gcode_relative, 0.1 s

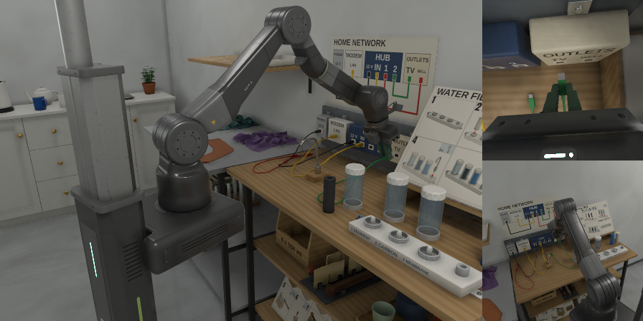R 728 -257 910, 36 -12 -92, -29 -96 1, 14. Base. Camera -503 -806 1344, 66 68 -33, 71 -71 -3

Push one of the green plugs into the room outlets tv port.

G91 G1 X0.0 Y0.0 Z0.0 A0.0 B0.0 C0.0 S0.0
